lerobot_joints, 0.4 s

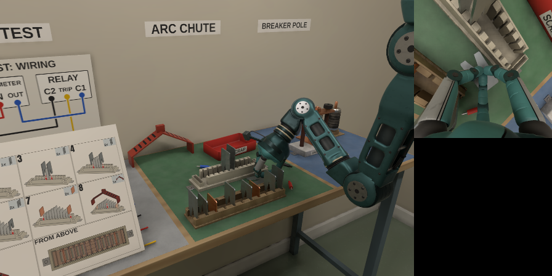R joints 19 2 127 46 -110 90, 437 -39 887, 40 -8 -91, -9 -100 4, 1, tips 0 -8 152, 8 5 152, -8 5 152. Torso joints 667. Base. Camera 41 744 1361, 57 -73 -38, -79 -62 -1
{"j1.pos": 19.5, "j2.pos": 2.4, "j3.pos": 127.0, "j4.pos": 45.6, "j5.pos": -110.3, "j6.pos": 90.3, "grip.pos": 1, "thumb_x.pos": 0.0, "thumb_y.pos": -8.4, "thumb_z.pos": 152.2, "index_x.pos": 8.2, "index_y.pos": 4.7, "index_z.pos": 151.9, "middle_x.pos": -8.1, "middle_y.pos": 4.7, "middle_z.pos": 151.9, "t1.pos": 666.6, "forward.pos": 0.0, "left.pos": 0.0, "turn_left.pos": 0.0}

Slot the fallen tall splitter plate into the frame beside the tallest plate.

{"j1.pos": 27.5, "j2.pos": 0.9, "j3.pos": 128.0, "j4.pos": 55.8, "j5.pos": -105.3, "j6.pos": 97.8, "grip.pos": 43, "thumb_x.pos": 0.0, "thumb_y.pos": -41.3, "thumb_z.pos": 151.8, "index_x.pos": 34.2, "index_y.pos": 19.7, "index_z.pos": 153.0, "middle_x.pos": -36.1, "middle_y.pos": 20.7, "middle_z.pos": 152.9, "t1.pos": 666.7, "forward.pos": 0.0, "left.pos": 0.0, "turn_left.pos": 0.0}
